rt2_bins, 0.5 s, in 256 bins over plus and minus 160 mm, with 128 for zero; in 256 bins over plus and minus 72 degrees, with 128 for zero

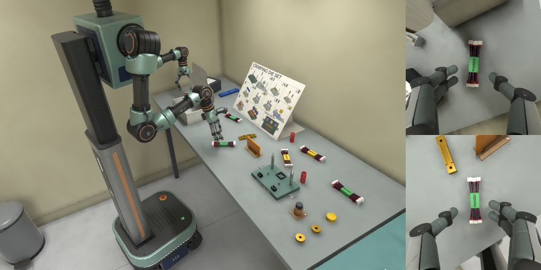R 356 -283 74, 21 -20 -96, -70 -71 0, 56, tips 0 -37 145, 12 36 146, -12 36 146. L 567 299 73, -11 -14 -98, -78 63 0, 56, tips 0 37 146, 12 -36 147, -12 -36 147. Base. Camera -341 -1118 815, 48 67 -56, 78 -63 -9

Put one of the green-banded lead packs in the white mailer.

0 134 118 88 128 128 127 168 128 134 128 128 123 128 128 123 128 122 120 88 129 129 126 169 128 121 128 128 133 128 128 133 128 128 128 128
